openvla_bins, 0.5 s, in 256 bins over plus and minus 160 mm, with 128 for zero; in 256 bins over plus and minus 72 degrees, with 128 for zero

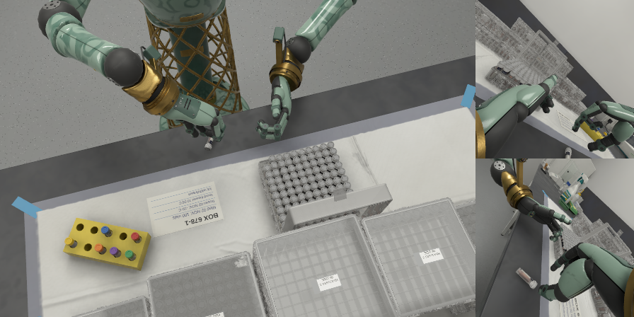R -58 -43 749, 9 48 87, 96 19 -20, 18, tips 13 18 105, 13 61 106, 5 37 63. L 19 -70 756, -86 46 -20, -50 -77 39, 0, tips 54 -80 67, 19 -59 84, 4 -62 88. Camera 705, -2 -44 -90

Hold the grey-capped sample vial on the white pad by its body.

128 137 146 127 128 128 57 128 128 128 128 128 128 128 128 128 128 128 128 128 128 128 0 128 128 128 128 136 117 128 137 116
